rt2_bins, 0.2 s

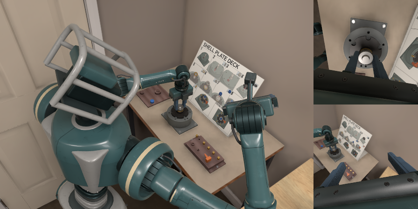R 350 -359 505, 83 25 -49, 47 -80 38, 110. L 568 23 102, 0 0 -100, 91 -41 0, 35. Base. Camera -273 -513 1037, 57 46 -68, 63 -78 -1

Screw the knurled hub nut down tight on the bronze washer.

0 128 128 128 128 128 128 0 128 128 128 128 128 43 255 128 128 128
